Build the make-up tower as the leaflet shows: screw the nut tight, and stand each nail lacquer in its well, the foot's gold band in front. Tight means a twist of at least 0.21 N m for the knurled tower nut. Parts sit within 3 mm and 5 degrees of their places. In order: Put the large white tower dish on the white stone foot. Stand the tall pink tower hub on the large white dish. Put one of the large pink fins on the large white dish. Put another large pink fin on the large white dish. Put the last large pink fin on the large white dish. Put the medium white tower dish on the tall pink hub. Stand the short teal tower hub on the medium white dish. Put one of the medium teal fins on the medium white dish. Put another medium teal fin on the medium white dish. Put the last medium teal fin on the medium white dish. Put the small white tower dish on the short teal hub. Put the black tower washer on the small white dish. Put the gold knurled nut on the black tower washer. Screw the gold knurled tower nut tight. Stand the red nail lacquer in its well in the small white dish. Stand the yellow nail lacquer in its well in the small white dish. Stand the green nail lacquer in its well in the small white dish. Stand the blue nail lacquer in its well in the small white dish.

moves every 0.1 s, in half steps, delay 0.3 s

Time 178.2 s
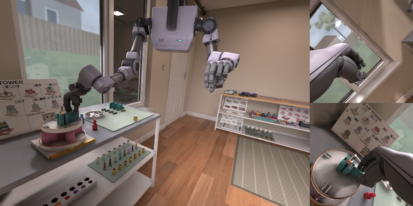C514 R404558417494600502410494542018t515530624i522563626m505563625r489540566l473538559e463503480 L554514383474582449561554557015t515468625i522438625m505438626r489460566l473462559e604516492

R522510605502500499500
R524522614
R525522616500502497500
R525522613
R524522611
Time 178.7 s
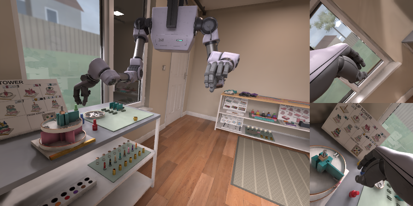C514 R409554440495600502409494542018t515530624i522563626m505563625r489540566l473538559e470515501 L554514383474582450561554557015t515468625i522438625m505438626r489460566l473462559e604516492

R523522610
R522520612
R524522614500502497500
R524522611
R524522611499500498500
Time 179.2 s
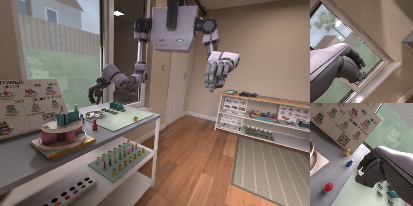C514 R415560469496600502410495543018t515530624i522563626m505563625r489540566l473538559e477519530 L554514383474582450561554557015t515468625i522438625m505438626r489460566l473462559e604516492

R524520611499500498500
R524522614
R522520612
R524520611499502498500
R524520611
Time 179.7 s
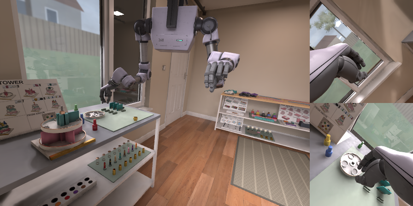C514 R421565498498600501410497543018t515530624i522563626m505563625r489540566l473538559e482514559 L554514383474582450561554557015t515468625i522438625m505438626r489460566l473462559e604516492

R524520611
R526522610500500497500
R524522611
R522520605
R517514584
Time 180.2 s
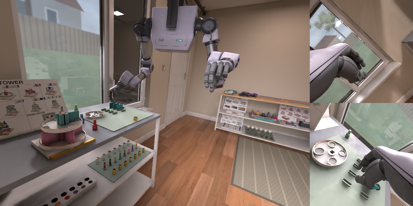C514 R428570526499600501410499544018t515530624i522563626m505563625r489540566l473538559e485498585 L554514383474582449561554557015t515468625i522438625m505438626r489460566l473462559e604516492

R512510558
R507504530
R504502512
R501500502499502498500
hold
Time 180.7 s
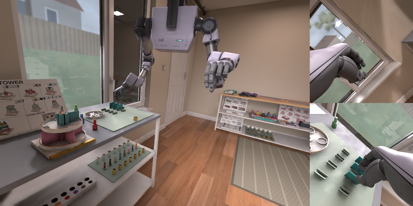C514 R432574545499600501410499544018t515530624i522563626m505563625r489540566l473538559e486485597 L553514383474582449561554557015t515468625i522438625m505438626r489460566l473462559e604516492

R499500498500500500500
hold
hold
R503516500
R503532500
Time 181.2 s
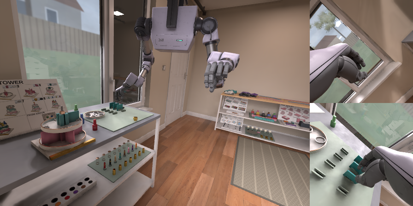C514 R432574545500600500410500544018t515530624i522563626m505563625r489540566l473538559e486485597 L554514383474582449561554557015t515468625i522438625m505438626r489460566l473462559e604516492

R503538500
R500534500
R500532500
R500528500
R502516499
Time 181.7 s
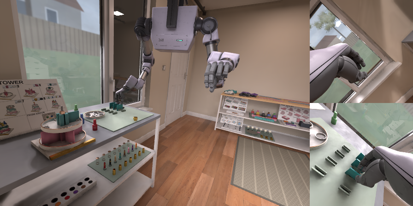C514 R432581545500600500410500544018t515530624i522563626m505563625r489540566l473538559e486488595 L554514383474582449561554557015t515468625i522438625m505438626r489460566l473462559e604516492

R500506500
hold
Rt500501500i500498500m500498500
Rt500504501i499494500m500495500
Rm500495500
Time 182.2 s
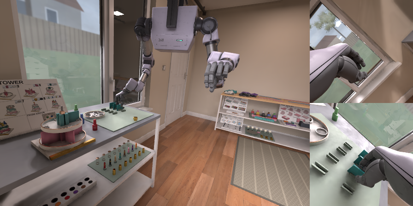C514 R432585545500600500410500544018t515530624i522563626m505563625r489540566l473538559e486490593 L554514383474582449561554557015t515468625i522438625m505438626r489460566l473462559e604516492

Rt500505500i499494500m500495500
Rt500506500i499494500m500495500
Rt500506500i499494500m500495500
Rt500505500m500494500
Rt501507498i500495498m500498499
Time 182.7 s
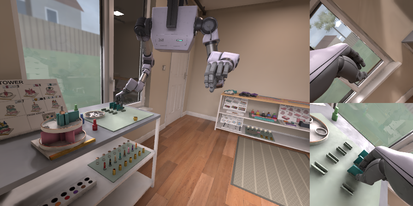C514 R432585545500600500410500544005t515536625i521555626m505556626r489540566l473538559e486490593 L554514383474582449561554557015t515468625i522438625m505438626r489460566l473462559e604516492

Rt502518492i499489495m500494495r500500498l500500498
Rt504528486i499484492m500489492r500500497
Rt504529485i499482492m500488493r500500497l500500497
Rt504529486m500488494r500500497
R502496499r500500497l500500498
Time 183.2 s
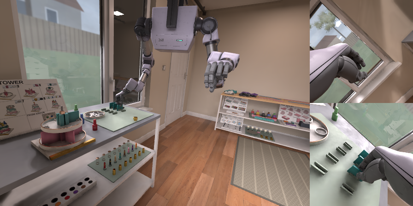C514 R432585545500600500410500544000t515539624i521553626m505552624r489540564l473538558e486490593 L554514383474582449561554557015t515468625i522438625m505438626r489460566l473462559e604516492

R502482499i498481492r500500497l500500498
R500466500r500500497l500500498
R500458500
R500460500r500501497l500501498
R500474500
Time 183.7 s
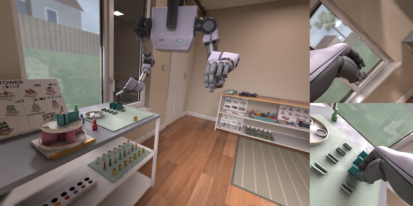C514 R432581545500600500410500544000t515540624i521553626m505552624r489540559l473538554e486488594 L554514383474582449561554557015t515468625i522438625m505438626r489460566l473462559e604516492

hold
Rr500501499l500501498
hold
hold
B505506496
B514516490
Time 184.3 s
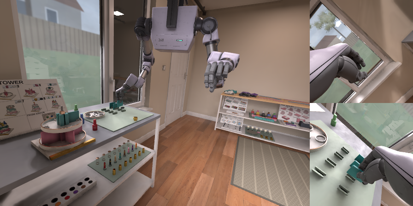C514 R432576545500600500410500544000t515540624i521553626m505552624r488542556l472539551e486485597 L554514383474582449561554557015t515468625i522438625m505438626r489460566l473462559e604516492

B524528483
B533538478
B538545475
B541547473
B539545474
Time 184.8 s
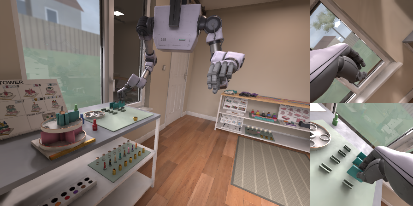C514 R440576539500600500412500548000t515540624i521553626m505552624r488542556l472539551e496485587 L554514371472582450564554555015t515468625i522438625m505438626r489460566l473462559e610516478

B534540476
B527533481
B518521487
R498500504500500500500 B508509495
hold
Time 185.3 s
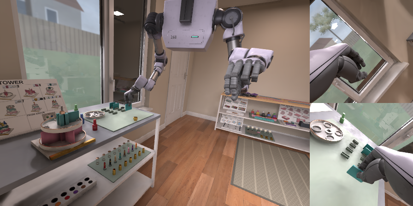C514 R457576521500600500417500556000t515540624i521553626m505552624r488542556l472539551e517485565 L556514344468582453568554549015t515468625i522438625m505438626r489460566l473462559e620516446

hold
hold
hold
hold
Ri498481490m500489494r500501500l500501500
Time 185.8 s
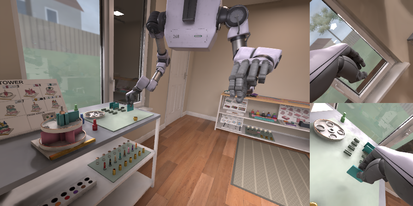C514 R458576520500600500417500556000t515540624i521553626m505552624r488542556l472539551e519486563 L556514342468582453569554548015t515468625i522438625m505438626r489460566l473462559e621516443

hold
hold
R486494481
R471488457
R454480430500498503500
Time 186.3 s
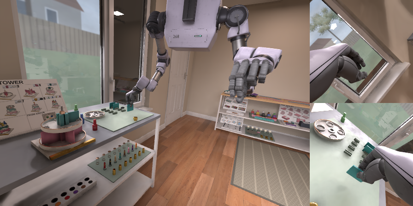C514 R458576519500600500417500556000t515540624i521553625m505552625r488543556l472540551e519485563 L556514342468582453569554548015t515468625i522438625m505438626r489460566l473462559e621516443

R446476418500496503500
R438474409
R435472407501498502500
R437474407501498502500
R438474409500496503500
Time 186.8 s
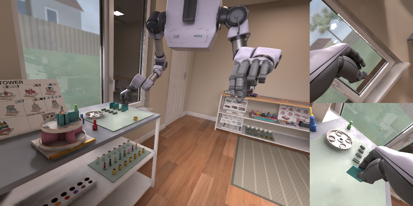C514 R447571502499600500416499555000t515540624i521553625m505552625r488543556l472540551e510497554 L556514342468582453569554548015t515468625i522438625m505438626r489460566l473462559e621516443

R438474409500496503500
R435472407501496504500
R437472407
R437472407500498503500
R438474409500498503500
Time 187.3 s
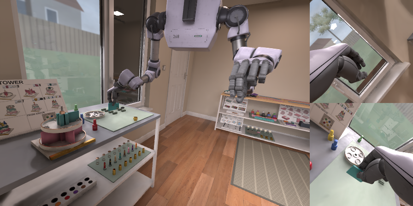C514 R431564479497600500415497553000t515540624i521553625m505552625r488543556l472540551e497511536 L556514342468582453569554548015t515468625i522438625m505438626r489460566l473462559e621516443

R435472407500496503500
R436472405500496503500
R438472409
R438474409500498503500
R436472405
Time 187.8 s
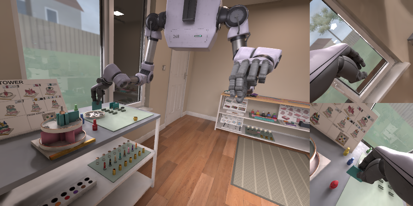C514 R414557455495600500414495550000t515540624i521553625m505552625r488543556l472540551e483517511 L556514342468582453569554548015t515468625i522438625m505438626r489460566l473462559e621516443

R437472407501496504500
R438472409
R437474407500496503500
R436472405498498504500
R438472409498498504500
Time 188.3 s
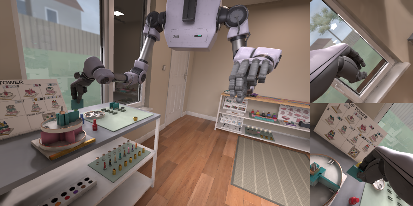C514 R398550431493600500413494549000t515540624i521553625m505552625r488543556l472540551e472515485 L556514342468582453569554548015t515468625i522438625m505438626r489460566l473462559e621516443

R447476410500496503500
R480488411
R519502417500498503500
R542514439
R543514461
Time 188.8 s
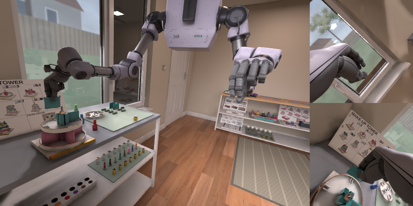C514 R384544407491600500412492546000t515540624i521553625m505552625r488543556l472540551e463503459 L556514342468582453569554548015t515468625i522438625m505438626r489460566l473462559e621516443

R525508484
hold
R500500500
hold
R500502500t506528486
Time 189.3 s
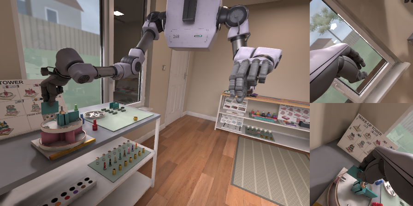C514 R392546398490599500412491546000t515540624i521553625m505552625r488543556l472540551e468501452 L556514342468582453569554548015t515468625i522438625m505438626r489460566l473462559e621516443

R498506497504504495500
R495510496507508492500
R495510496506508495500
R500514500
R501518502
R500520500
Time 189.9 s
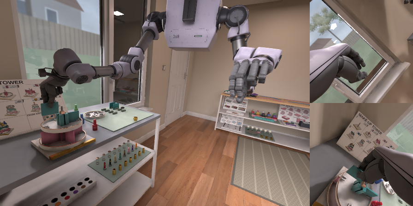C514 R391548398493600503413493549000t515540624i521553625m505552625r488543556l472540551e466497449 L556514342468582453569554548015t515468625i522438625m505438626r489460566l473462559e621516443

R500528500
R500536500
R501536502
R501530502
R501524502
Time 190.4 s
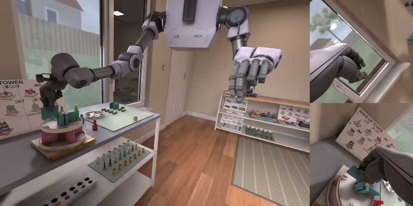C514 R392554398493600504414492550000t515540624i521553625m505552625r488543556l472540551e466496448 L556514342468582453569554548015t515468625i522438625m505438626r489460566l473462559e621516443

R500522500
R500520500
R500518500
hold
R503508500
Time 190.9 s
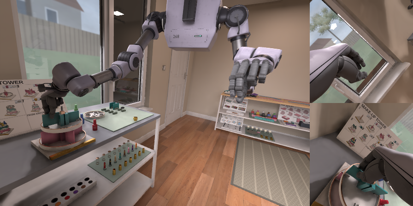C514 R392561398493600504414492550000t515540624i521553625m505552625r488543556l472540551e466495446 L556514342468582453569554548015t515468625i522438625m505438626r489460566l473462559e621516443

hold
hold
Rt502515495i499490496m500495498
Rt501500500i500499500m500499500
Rt500499500i500501500m500501500
hold
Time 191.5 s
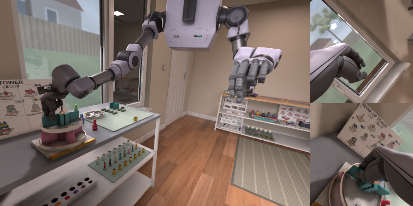C514 R391562398494600504414492550000t515540624i521553625m505552625r488543556l472541551e465494446 L556514342467582453569554548015t515468625i522438625m505438626r489460566l473462559e621516443

Rt500500499i500501499m500501499
Rm500501500
Rt500496500i500505500m500505500
Rt500491500i501509500m500508500r500498504l500499502
Rt500493500m500507500r500497506l501498507
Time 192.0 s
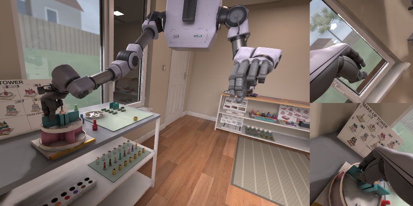C514 R391562398494600504413492550002t515537624i521555625m505554625r488543556l472541551e465494446 L556514342467582453569554548015t515468625i522438625m505438626r489460566l473462559e621516443

Rt500497500i500504500r500498507l501496507
Rr500499506l501498509
Rl500500508
Rr500500502l500501507
R502512506499500498500m500501500
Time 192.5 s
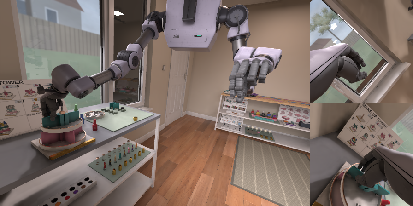C514 R391561398493600504414492550018t515530624i522564625m505563625r489540563l473537556e465494445 L556514341468582453569554548015t515468625i522438625m505438626r489460566l473462559e621516443

Rl500501504
hold
hold
R503488508
R504460509l500501502
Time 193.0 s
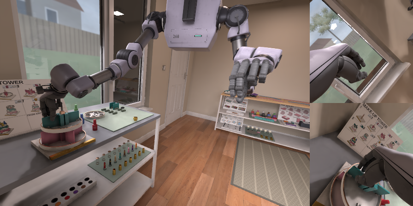C514 R391561397494600505414492550018t515530624i522564625m505563625r489540566l473537562e465493444 L556514341467582453569554548015t515468625i522438625m505438626r489460566l473462559e621516443

R503430510499496498500l500500498
R499416513502494493500l500500496
R502436526508486484500
R504464539511480477500l500500498
R506490545513476473500
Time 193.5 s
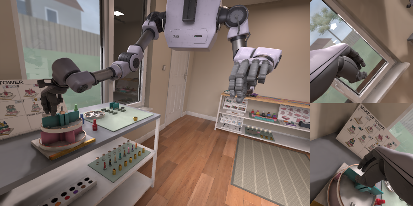C514 R392552399495600505413494549018t515530624i522564625m505564625r489540566l473538562e466498450 L556514342467582453569554548015t515468625i522438625m505438626r489460566l473462559e621516443

R504502546514476472500
R506508545515476469500
R507512547513476471500
R507512547512476472500
R507512547513476473500
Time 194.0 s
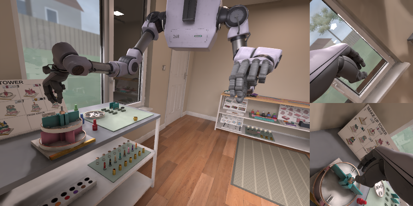C514 R394545410514598516406508532018t515530624i522564625m505564625r489540566l473538560e462502458 L556514342467582453569554548015t515468625i522438625m505438626r489460566l473462559e621516443

R507512547512474472500
R507514547512474472500
R506514550510474470500
R508514549509474471500
R508512551507474473500
